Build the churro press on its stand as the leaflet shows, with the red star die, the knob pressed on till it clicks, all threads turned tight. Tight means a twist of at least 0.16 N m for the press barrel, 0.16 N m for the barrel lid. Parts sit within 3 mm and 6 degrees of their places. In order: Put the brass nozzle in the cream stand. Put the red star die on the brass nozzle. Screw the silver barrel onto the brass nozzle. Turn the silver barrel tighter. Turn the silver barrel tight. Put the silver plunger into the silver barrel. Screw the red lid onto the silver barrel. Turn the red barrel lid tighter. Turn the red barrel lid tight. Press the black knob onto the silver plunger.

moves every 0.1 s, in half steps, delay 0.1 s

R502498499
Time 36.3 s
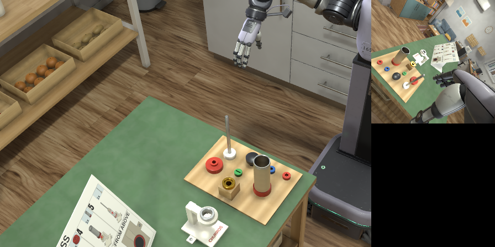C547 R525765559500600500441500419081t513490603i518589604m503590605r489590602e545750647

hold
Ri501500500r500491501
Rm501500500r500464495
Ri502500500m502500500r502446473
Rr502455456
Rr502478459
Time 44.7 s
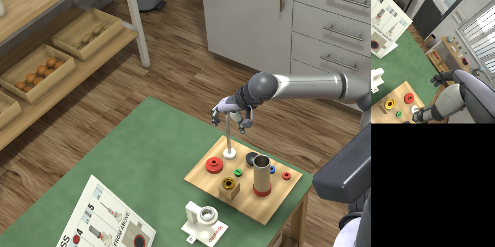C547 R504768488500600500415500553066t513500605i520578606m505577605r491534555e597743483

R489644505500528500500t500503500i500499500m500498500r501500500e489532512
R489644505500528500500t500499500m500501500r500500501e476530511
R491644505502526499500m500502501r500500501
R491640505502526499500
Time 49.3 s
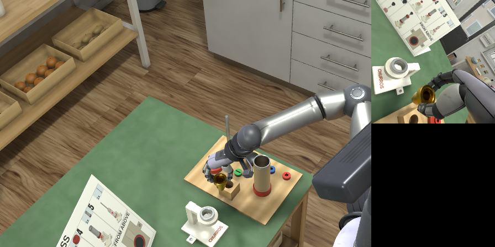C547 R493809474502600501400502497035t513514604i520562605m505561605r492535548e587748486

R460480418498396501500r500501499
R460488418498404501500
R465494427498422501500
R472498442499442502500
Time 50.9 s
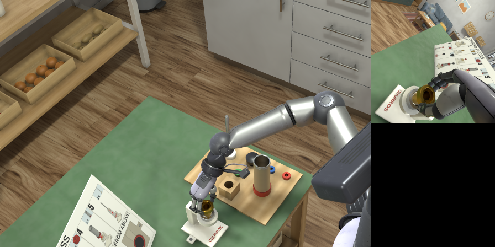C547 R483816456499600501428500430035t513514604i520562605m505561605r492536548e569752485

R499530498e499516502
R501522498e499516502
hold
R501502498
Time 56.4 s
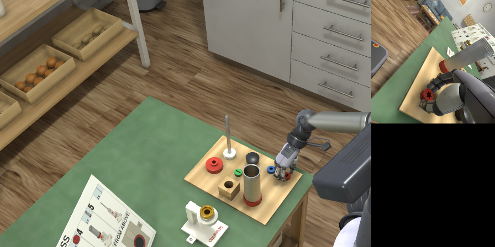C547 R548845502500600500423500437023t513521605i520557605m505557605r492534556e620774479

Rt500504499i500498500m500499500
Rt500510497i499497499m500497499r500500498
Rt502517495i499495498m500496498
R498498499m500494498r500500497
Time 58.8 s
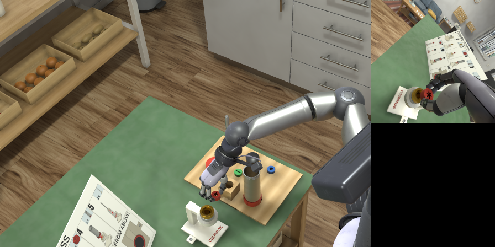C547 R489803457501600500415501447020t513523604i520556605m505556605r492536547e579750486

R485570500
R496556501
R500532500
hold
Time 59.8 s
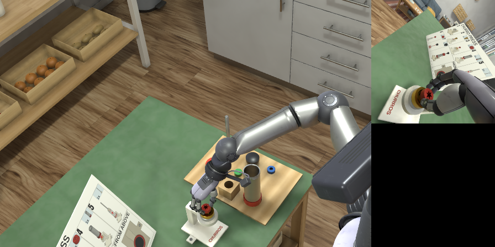C547 R483816456500600500414500448020t513523604i520556605m505556605r492536547e572753486

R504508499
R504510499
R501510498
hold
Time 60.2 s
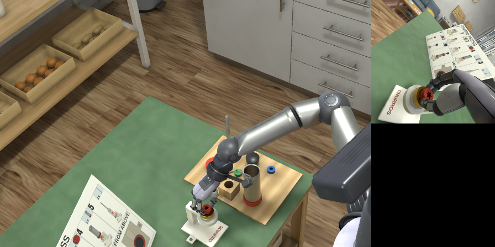C547 R484817456498600499414498448020t513523604i520556605m505556605r492536547e573754486

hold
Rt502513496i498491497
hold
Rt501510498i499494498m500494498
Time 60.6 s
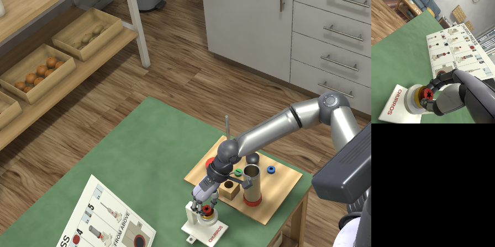C547 R484818456498600499414498448020t513523604i520555605m505556605r492536547e573754486

R499496498t500504500i500498500m500498500
Rt499500500i501501500m500501500
Rt500499499i500503500m500503500
R501496498t500498499i500504500m500504500
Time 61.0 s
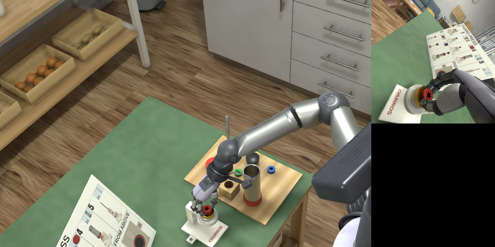C547 R484818456498600499414498448022t513522605i520556606m505556605r492536547e573754486

R501484498t500496500i500505500m500505500
R506470500t500488500i500512500m500512500r500499504
R523460514500494500500t500481500i500518500m500518500
R545454530500486500500t500481500i500518500m500518500r500500505e553512509
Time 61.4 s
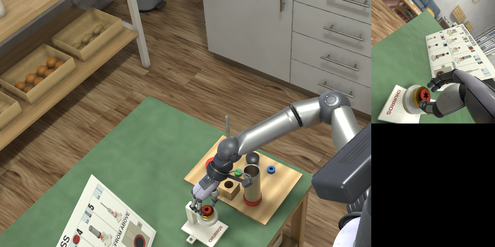C547 R484815457498600499414498448038t513515604i520565606m505566605r492535549e575753486

R570444552501476498500r500499505
R592436568501470498500
R605438579501468498500r500499503
R612446581501468498500
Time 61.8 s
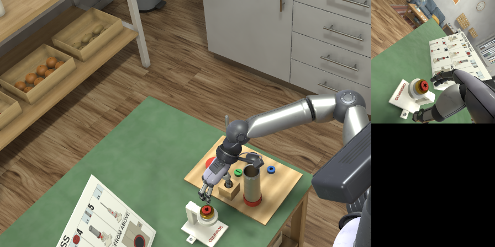C547 R495807465499600500421499439068t513499604i520580606m505580605r492534554e585755487

R607466576501472498500
R591484566501478498500
R564504545501486498500
R537518526
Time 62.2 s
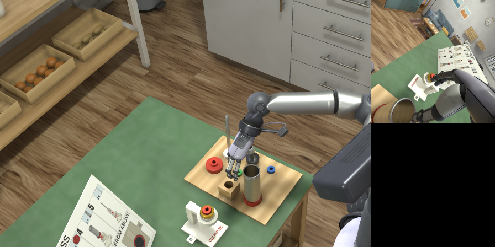C547 R513800479499600500433500426070t513498604i520580606m505581605r492534555e600759486

R516530510
R503534503
R500526500
hold
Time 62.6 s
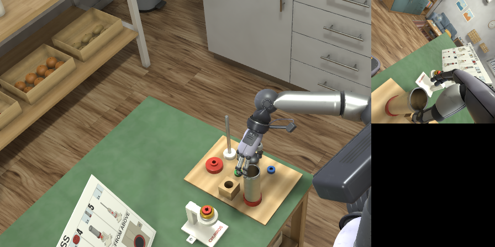C547 R518804482500600500435500424070t513498604i520580606m505581605r492534555e603761486

hold
hold
hold
R499504498500498500500t500506500i500496500m500495500
R499514498
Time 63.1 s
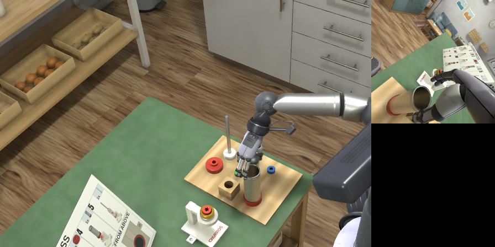C547 R518806482500600501435501424069t513498604i520580606m505581605r492534555e603762486

R499528498i500496500m500495500
R498536501t500505500i500496500m500495500
R500534500t499505500i500496500m500495500
R500526500498500501500t499505500i500496500m500495500
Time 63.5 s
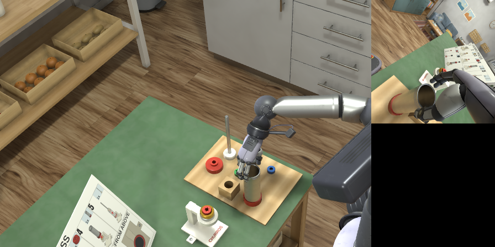C547 R518811483500600500436500424057t513505604i520575606m505574605r492534555e603762486

R499514498t500505500i500496500m500495500
Rt500504500i500495500m500495500
Rt500504500m500495500
Rt500499500i500495500m501500500
Ri500495500m500501500
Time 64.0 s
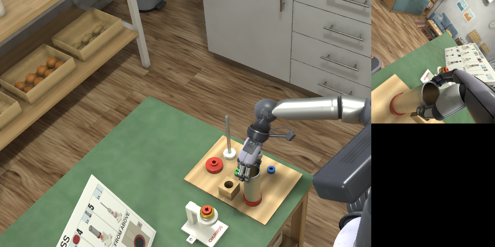C547 R518813483500600499436500424047t513509604i520569606m505569606r492534555e602763486

Rt500505500i499498500m500497499
Rt501518498i499494499m500491498r500500498
R499498498t502529494i499489498m500486496
R499484498t502530493i499486498m500486497r500500497
R497466497i499485497m499484496
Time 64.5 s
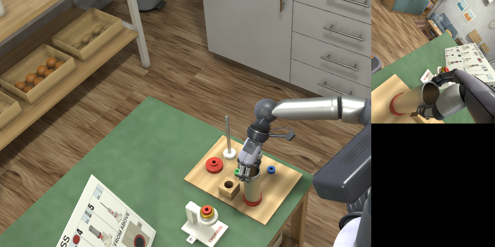C547 R518813483500600499436500424044t513511604i520567605m505568605r492534554e602763486

R491432490r500500498
R480402481t502529493r500500498
R458386465502498499500i498486498r500500498
R436386448502496499500e439458506
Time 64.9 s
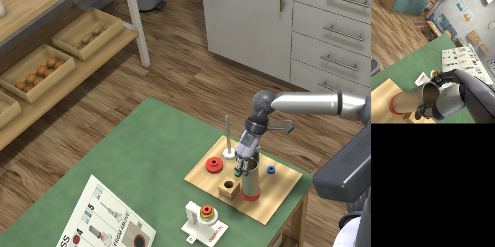C547 R516801481500600499436499424043t512511605i521566605m504567605r492534551e602761486

R415398434500494500500t503530492r500500498e415446503
R401414423e405448497
R393434417500496500500
R393454416500496500500r500501498
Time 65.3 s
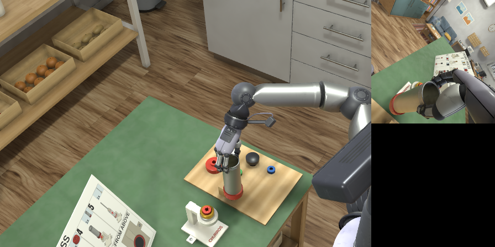C547 R501784470500600500438500422043t513511605i521567605m504567605r492534549e588752487

R406474424
R425488439501498502500
R455504461
R479514479t502529492m501485496r500501499
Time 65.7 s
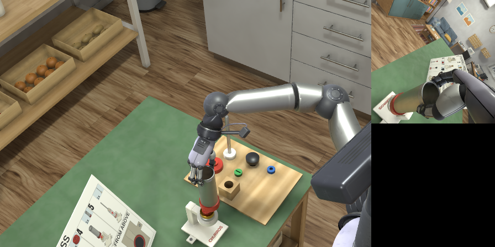C547 R484780457501600500440500420043t513511605i521567605m504567605r492535547e569744483

R493514492
hold
hold
hold
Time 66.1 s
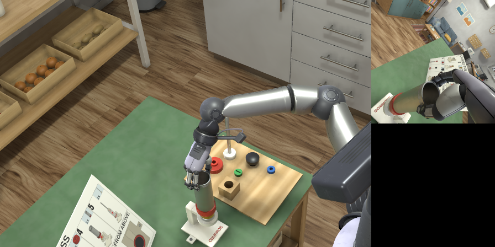C547 R483782456500600500439500420043t513511604i521567605m505567605r492536546e568744482

hold
R503506497
R503516497
R503526497
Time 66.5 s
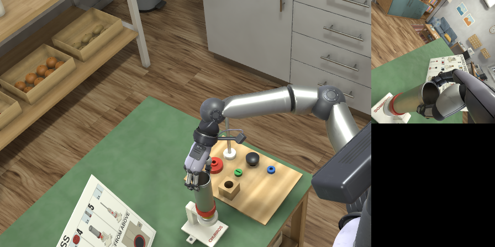C547 R483783456500600500439500420043t513511604i521567605m505567605r492536546e568745483

R503530497
R501528498
R501524498498504501500
R501514498498522501500
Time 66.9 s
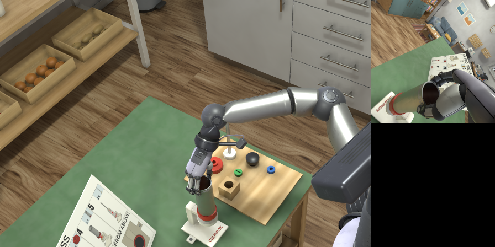C547 R483789456500600500439500421043t513511604i521567605m505567605r492536546e569747483

R501506498500548500500
R501500498502582499500e547478503
R501500496502608499500e546440486
R501500496501616502500e532396461
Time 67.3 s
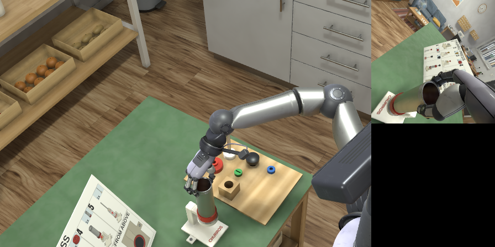C547 R483790456501600500416501445043t512511604i521567605m505568605r492536546e573745484

R501498496499612502500e510362430
R501498498499608502500e487354403
R502500499500610500500
R502500499500612500500
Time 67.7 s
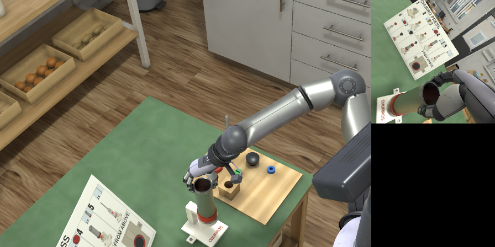C547 R483790456500600500401500510043t511511604i521567605m505568605r492536546e576725474

R502500499502618499500e437426388
R502498501502628499500
R502498501502636499500
R502500499502638501500e405492408
